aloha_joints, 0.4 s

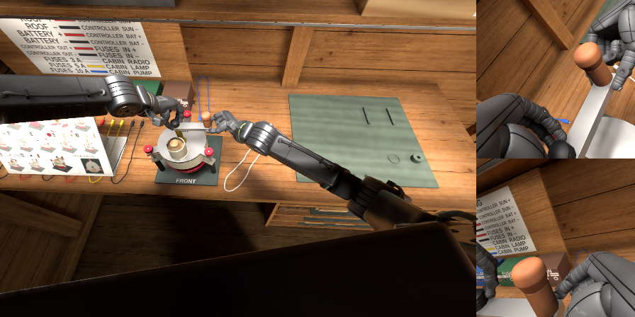R joints 26 27 -52 100 16 -31 94, 540 20 1053, 16 85 -50, 98 -18 0, 9, tips 13 24 104, 13 54 105, 5 38 52, -9 36 47, -18 35 43. L joints 99 39 -125 99 66 -29 41, 555 121 1073, -1 1 -100, -80 60 2, 23, tips 14 -22 105, 20 -57 106, 5 -57 105, -8 -33 49, -18 -34 44. Torso joints 913. Base. Camera 121 -10 1567, 49 -7 -87, -15 -99 0
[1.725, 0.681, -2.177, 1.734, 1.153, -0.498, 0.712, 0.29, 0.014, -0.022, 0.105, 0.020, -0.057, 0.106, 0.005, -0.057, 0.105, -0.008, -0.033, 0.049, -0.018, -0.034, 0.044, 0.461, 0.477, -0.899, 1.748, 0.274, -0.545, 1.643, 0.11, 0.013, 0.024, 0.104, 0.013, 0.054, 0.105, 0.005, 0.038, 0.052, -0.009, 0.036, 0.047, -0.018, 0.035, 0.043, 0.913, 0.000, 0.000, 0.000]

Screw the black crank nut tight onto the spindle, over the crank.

[1.581, 0.581, -1.974, 1.799, 0.786, -1.190, 1.723, 0.27, 0.013, -0.023, 0.105, 0.020, -0.055, 0.106, 0.005, -0.056, 0.104, -0.008, -0.033, 0.052, -0.018, -0.034, 0.047, 0.461, 0.478, -0.899, 1.746, 0.275, -0.543, 1.643, 0.00, 0.016, 0.054, 0.091, 0.019, 0.024, 0.089, 0.005, 0.037, 0.053, -0.009, 0.037, 0.047, -0.018, 0.035, 0.043, 0.914, 0.000, 0.000, 0.000]
